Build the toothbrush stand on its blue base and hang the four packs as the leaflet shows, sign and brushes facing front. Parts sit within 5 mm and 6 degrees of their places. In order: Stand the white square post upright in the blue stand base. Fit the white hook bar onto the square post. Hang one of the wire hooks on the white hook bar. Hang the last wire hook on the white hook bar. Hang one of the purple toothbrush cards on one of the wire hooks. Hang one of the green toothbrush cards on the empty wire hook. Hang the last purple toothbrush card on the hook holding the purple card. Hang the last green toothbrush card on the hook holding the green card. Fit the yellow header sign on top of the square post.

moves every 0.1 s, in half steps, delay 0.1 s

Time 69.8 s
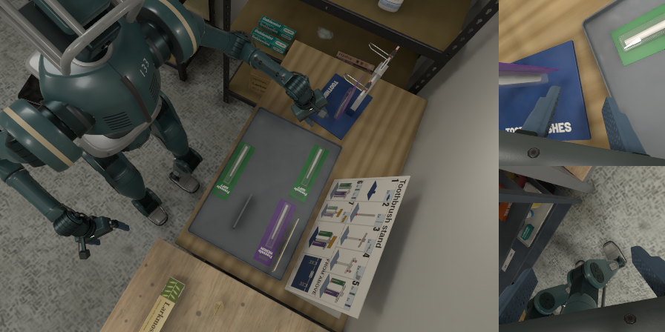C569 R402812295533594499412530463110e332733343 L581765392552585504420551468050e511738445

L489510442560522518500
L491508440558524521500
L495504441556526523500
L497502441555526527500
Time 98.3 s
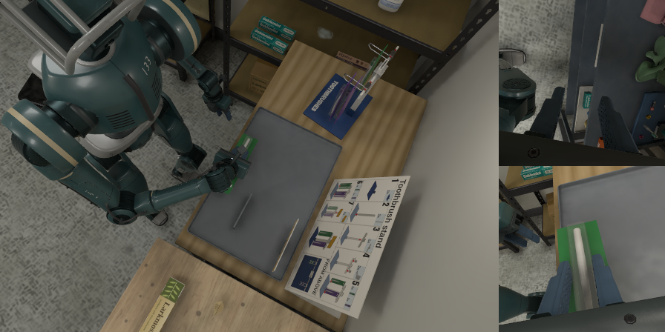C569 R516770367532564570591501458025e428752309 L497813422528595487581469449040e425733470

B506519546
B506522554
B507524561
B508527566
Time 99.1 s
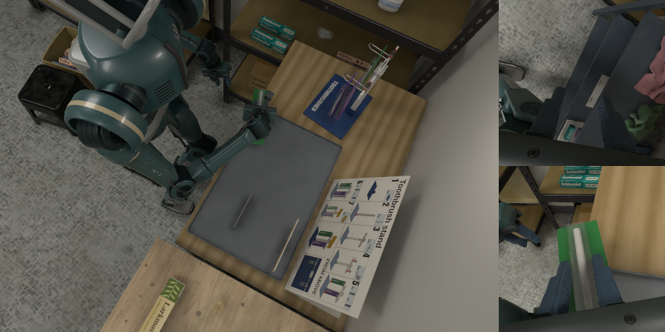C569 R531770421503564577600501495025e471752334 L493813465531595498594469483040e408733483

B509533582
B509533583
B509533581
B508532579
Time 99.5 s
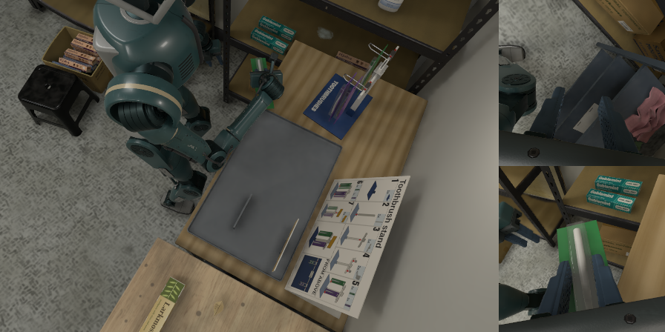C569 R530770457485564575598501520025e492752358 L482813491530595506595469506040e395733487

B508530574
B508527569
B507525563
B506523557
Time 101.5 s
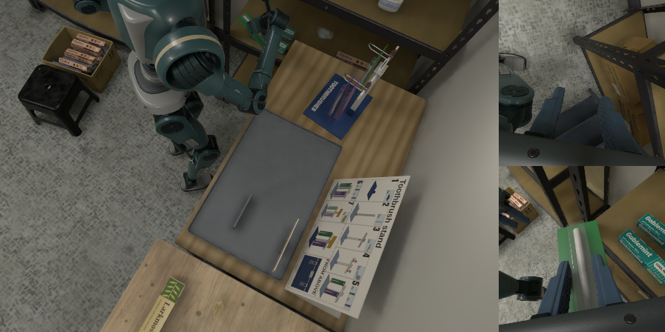C569 R527766499466578553582497557025e524744401 L454813522526595517586469540040e375733487

R620484440457490460500e570430517
R619484436455488458500e561430516
R617482434455488456500e555430513
R620480428453488456500e549430510
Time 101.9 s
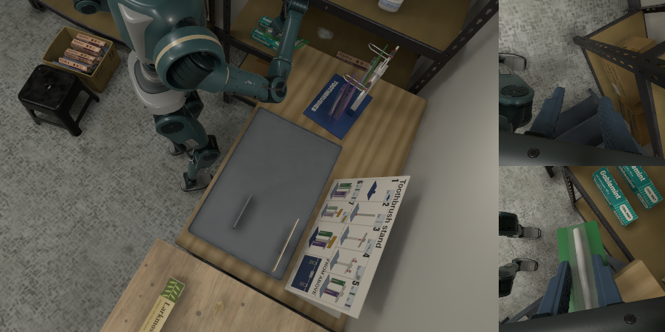C569 R553763486490597522576493565025e538729404 L454813522526595517586469540040e375733487

R616480426453488456500
R616480424451488456500e542422499
R612480423453490456500e537424493
R611480419455490458500e532428488
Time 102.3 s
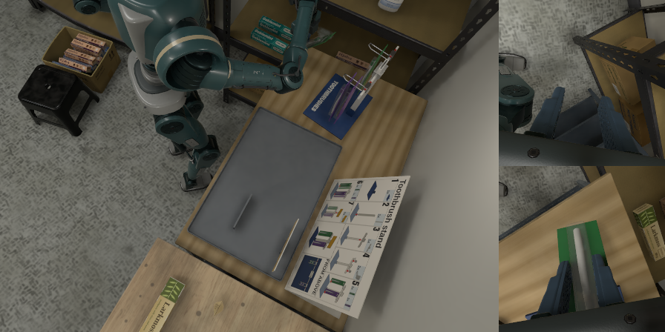C569 R578758469522597487568494573025e546713404 L454813522526595517586469540040e375733487

R607482419459490461500e526436485
R605484418460490463500e518452484
R591488431469492472500e510472485
R571492444480496481500
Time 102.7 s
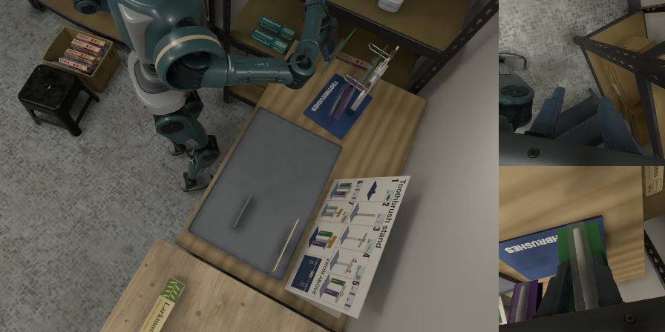C569 R599755452547581464562499579025e551703401 L454813522526595517586469540040e375733487

R551494460491498489500
R533500474
R518500488
hold
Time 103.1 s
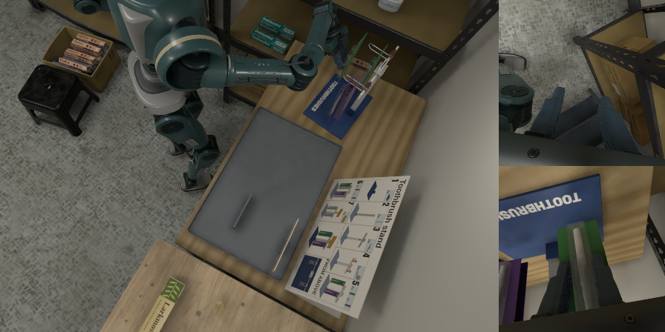C569 R608754446551577461561500579025e551702398 L454813522526595517586469540040e375733487

hold
hold
R512496498
R527492495498500498500
R530494490
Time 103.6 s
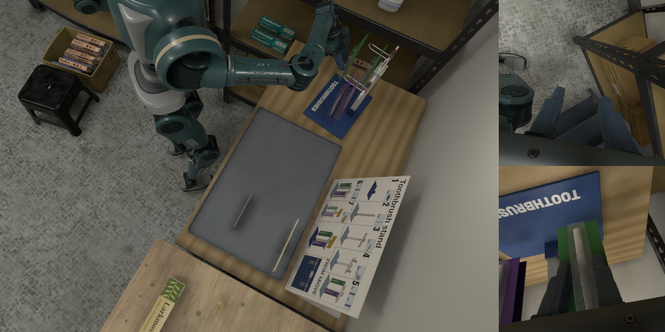C569 R610753445551577461561499579025e551701399 L454813522526595517586469540040e375733487

R526498485498500498500
R525502481498500498500
R525504481497500496500
R522504483
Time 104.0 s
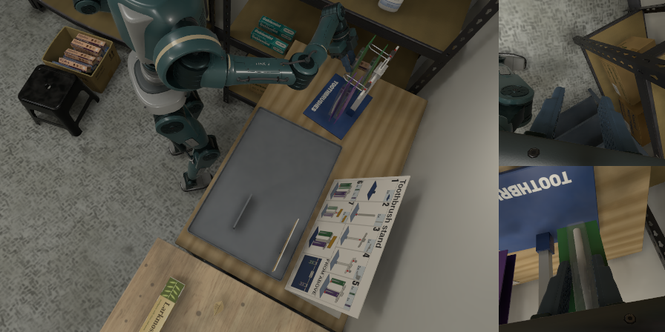C569 R615753442552575460561500579025e552701398 L454813522526595517586469540040e375733487

R520504484498502498500
R518502486498502498500
R513502492
R507502495
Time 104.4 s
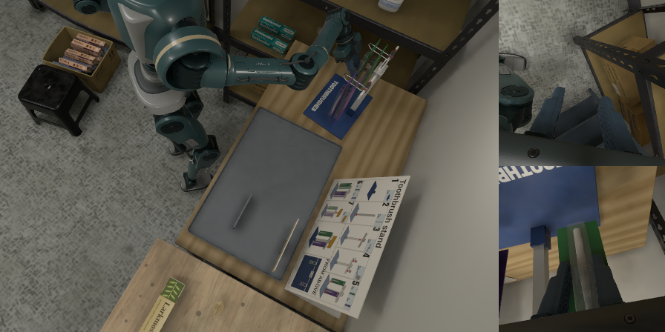C569 R619754439553574458562500578025e551701399 L454813522526595517586469540040e375733487

R502504496
hold
hold
hold
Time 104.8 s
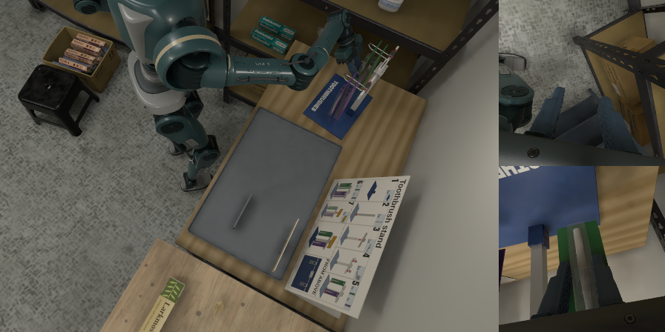C569 R620754438553574458562500578025e551701398 L454813522526595517586469540040e375733487

R500500502500500500515
hold
hold
hold
hold
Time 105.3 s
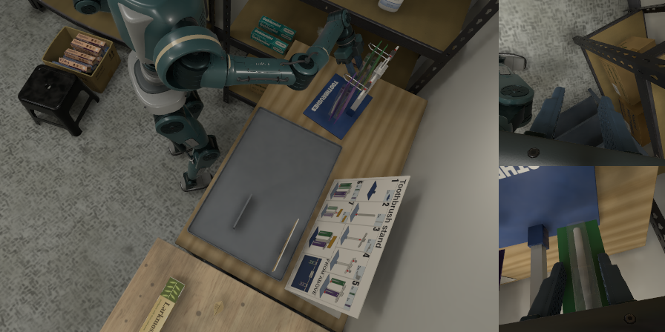C569 R620754438553574458562500578040e551701399 L454813522526595517586469540040e375733487

hold
R491500505
R478502515
R459500525
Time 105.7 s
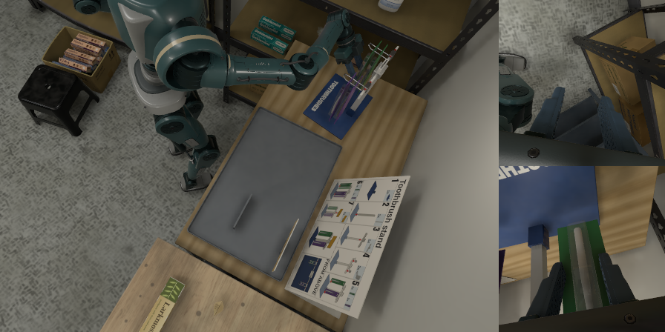C569 R619754439553574458562500578040e551701399 L454813522526595517586469540040e375733487

R440496531
R424480515500500500497e506488481
R409462487e514464453
R405448456507506505500e516444423
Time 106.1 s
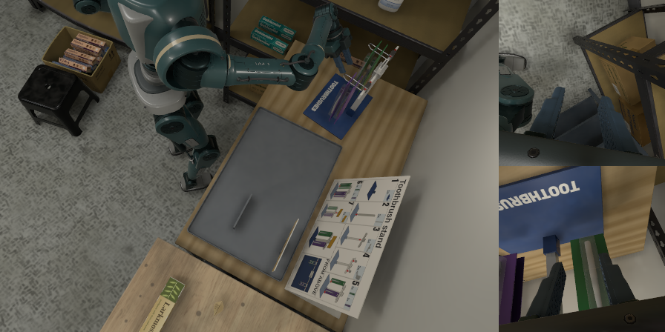C569 R605752444554573459562499579037e553698394 L454813522526595517586469540040e375733487

R407448438520516515497e510440404
R413446425532524522500e501434391
R419450419539528529497e487452375
R429450410544530532500
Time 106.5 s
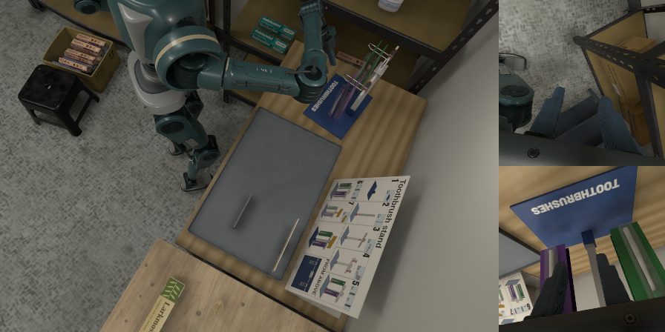C569 R585741431541585467570493571031e553686371 L454813522526595517586469540040e375733487

R443454406549530530497
R462460399551528530500
R479468395553528531500
R501478395555528529500
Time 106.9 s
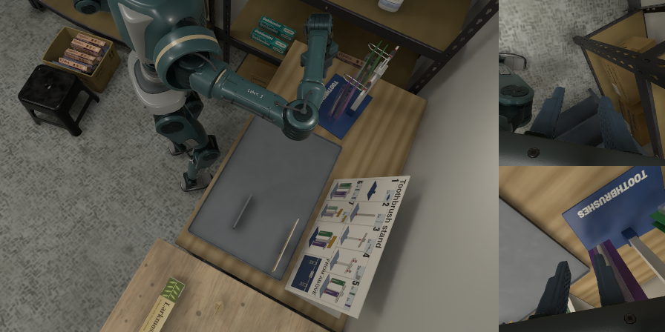C569 R575732410517598494585488552028e538685339 L454813522526595517586469540040e375733487

R525488396555528527500
R546502403554526523500
R561512413552524523500
R573518418550524520500
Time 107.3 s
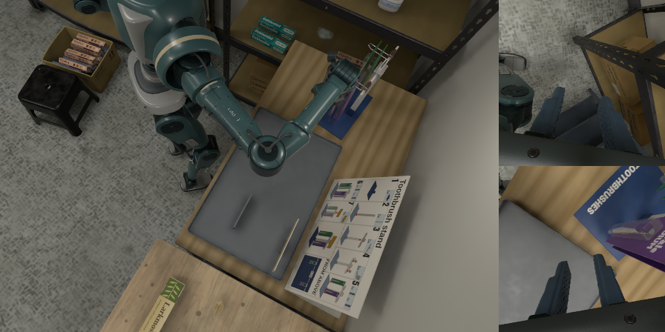C569 R581730389502594533595488529028e521686323 L454813522526595517586469540040e375733487

R580524423546524518500
R577524429540520515500
R564520439533516512500
R548516454523512509500
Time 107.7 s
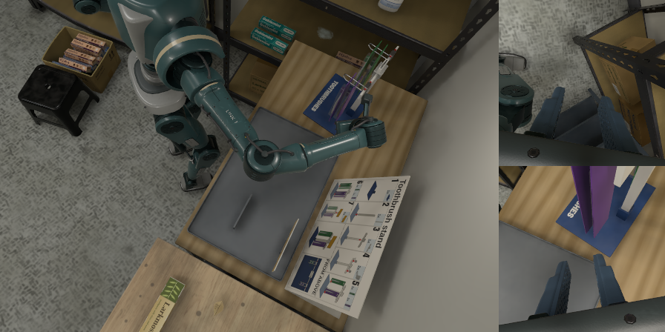C569 R597735373498578562599494511028e525690326 L454813522526595517586469540040e375733487

R533510464513508506500
R519504476506506503500
hold
R500502498500500500500
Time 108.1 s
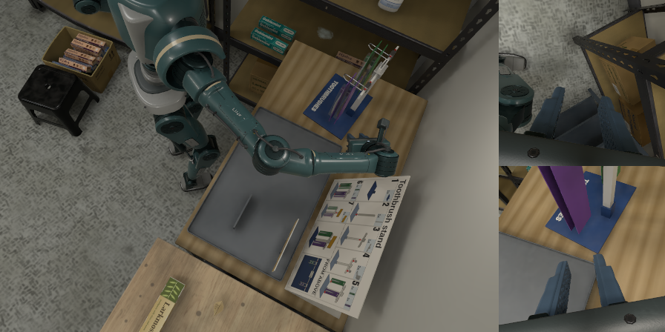C569 R603736366499572570600497504028e528692329 L454813522526595517586469540040e375733487

hold
hold
B500499496
B501496486
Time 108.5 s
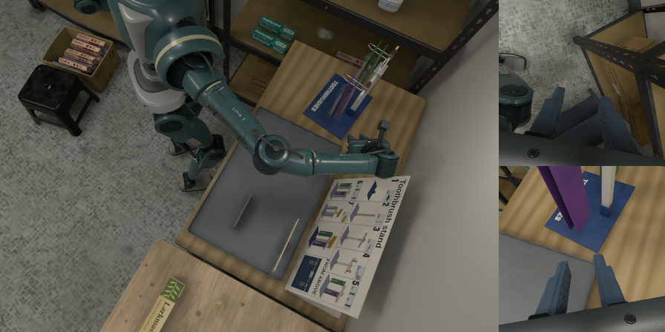C569 R603736366499572570600497505028e528692329 L454813522526595517586469540040e375733487

B502491472
B503487458
B504483445
B505480435
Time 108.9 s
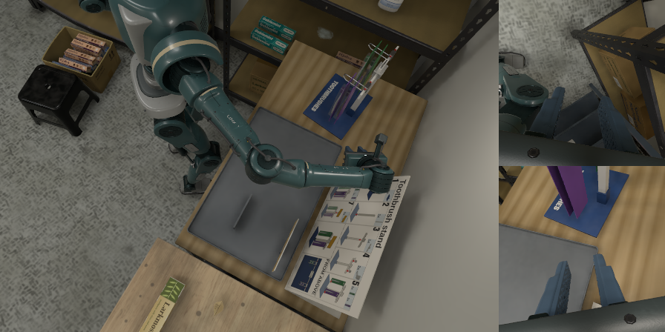C569 R598736347506572569600497495028e518692315 L465813517528595514590469532040e384733491

B505479430
B504478426
B504478427
B504479430
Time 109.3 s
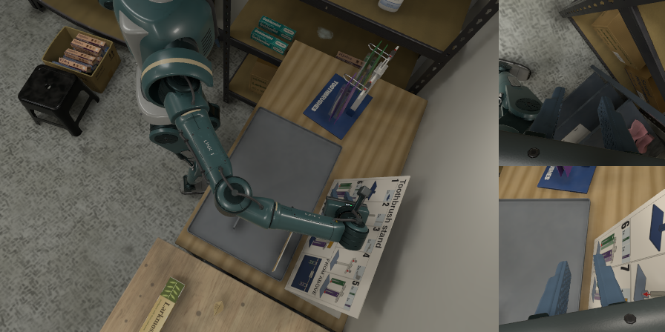C569 R581737309520572567597497474028e496692294 L486813503530595508594469512040e402733494

B504481436
B504484445
B503487458
B502492472
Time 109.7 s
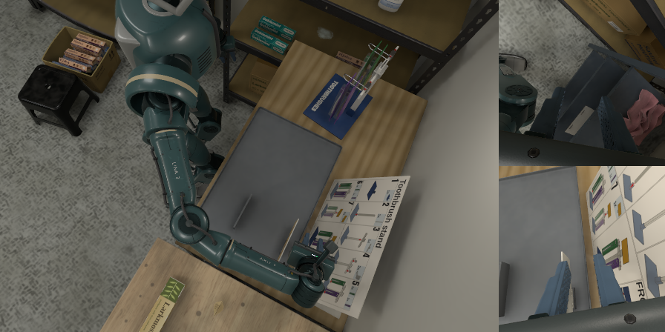C569 R560737279532572562590497457028e476692281 L502813487531595503595469495040e417733494

B501496487
hold
hold
hold
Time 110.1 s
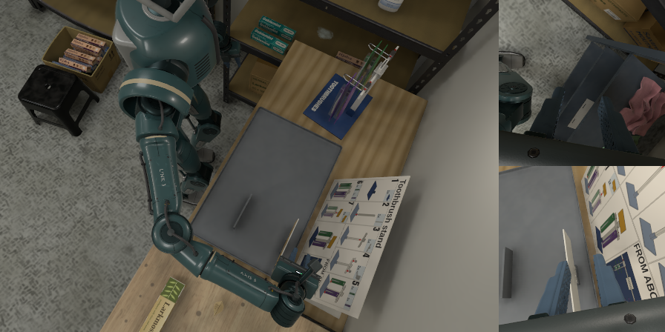C569 R556736274534572561589497454028e473692280 L505813484531595501595469491040e419733494

hold
R502526500
R504550500
R504552500
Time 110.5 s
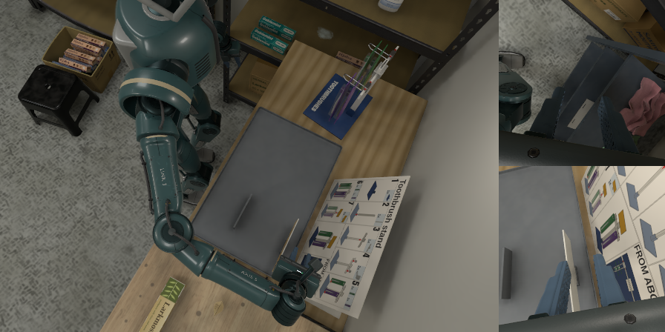C569 R556740275534572561589497454028e474693280 L505813484531595501595469492040e419733494

R502536500
R500516500
hold
R500500500500498500500
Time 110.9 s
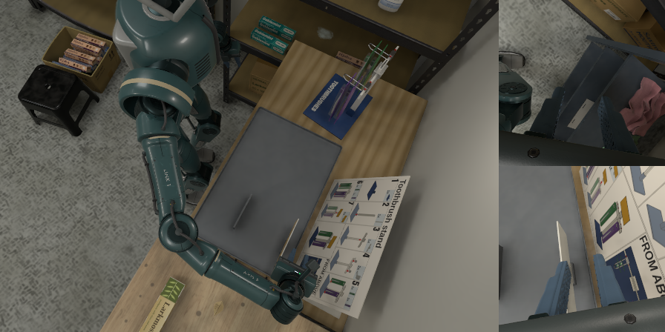C569 R556746274534572561589497454028e475695281 L505813484531595501595469491040e419733494

hold
R500500500500500500500
R500502502500500500491
R495512511
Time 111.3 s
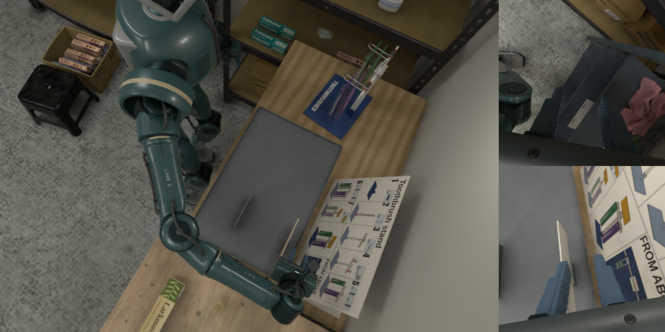C569 R556746274533572561589497455028e475695281 L505813484531595501595469491040e419733494

R489524523
R479538536500502498496
R476550545
R479560540
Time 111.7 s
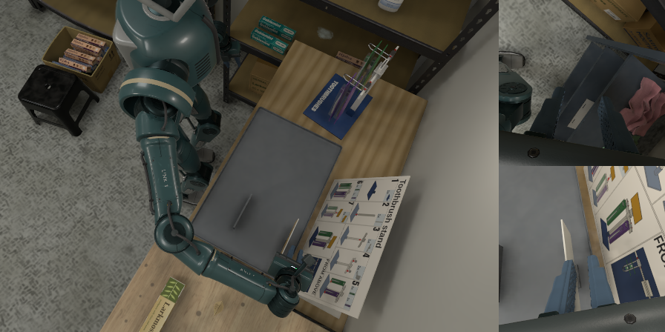C569 R554753280534572561589496454015e468696279 L505813484531595501595469491040e419733494

R486564529500500498500
R492550513
R497532506
R498514500
